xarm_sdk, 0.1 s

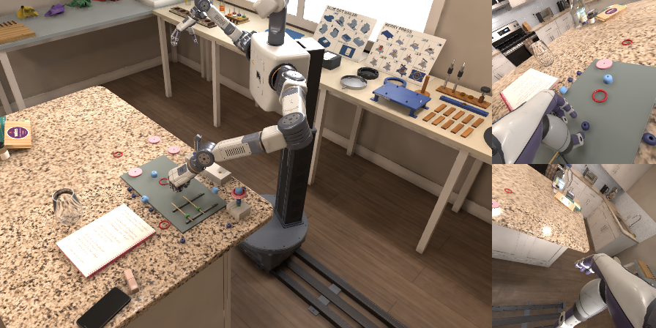R 338 -525 261, 0 0 -100, 100 0 0, 96, tips 15 -12 123, 21 106 124, 4 106 125, -13 107 122, -28 104 102. L 560 339 47, -2 -26 -97, -100 8 0, 16, tips 15 -25 124, 15 -69 126, 6 -44 74, -10 -40 66, -21 -39 59. Base. Camera 717 1505 1072, -27 -74 -62, -95 32 3
right.set_servo_cartesian([338.4, -525.4, 261.0, 180.0, 0.0, 90.0])
right.set_gripper_position(850)
right.move_thumb(14.9, -12.0, 123.1)
right.move_index(21.1, 105.6, 124.2)
right.move_middle(3.9, 106.3, 125.3)
right.move_ring(-12.5, 106.7, 121.6)
right.move_little(-28.1, 104.3, 102.2)
left.set_servo_cartesian([560.0, 339.1, 47.0, 180.0, -14.9, -94.8])
left.set_gripper_position(145)
left.move_thumb(15.0, -25.0, 124.3)
left.move_index(15.1, -69.3, 125.7)
left.move_middle(6.4, -43.7, 74.1)
left.move_ring(-9.8, -40.2, 65.8)
left.move_little(-21.2, -38.7, 59.4)
base.move(0.0, 0.0, 0.0)

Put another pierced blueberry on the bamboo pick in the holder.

right.set_servo_cartesian([338.4, -525.4, 260.9, 180.0, 0.0, 90.0])
left.set_servo_cartesian([559.1, 329.9, 31.7, 179.9, -14.8, -94.8])
left.set_gripper_position(149)
left.move_thumb(15.1, -24.4, 125.0)
left.move_index(15.1, -69.1, 125.7)
left.move_middle(6.1, -43.8, 73.4)
left.move_ring(-9.8, -40.2, 65.7)
left.move_little(-21.0, -38.6, 59.4)
base.move(0.0, 0.1, 0.0)
